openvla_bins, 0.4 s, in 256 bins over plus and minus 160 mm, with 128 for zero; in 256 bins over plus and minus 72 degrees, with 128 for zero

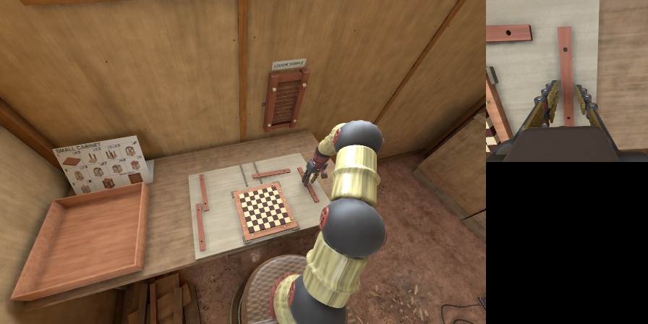R 396 115 1098, 0 63 78, 98 -17 14, 39. Base. Camera 970, 0 -63 -77

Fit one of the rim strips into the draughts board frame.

128 131 131 128 128 128 34 128 128 128
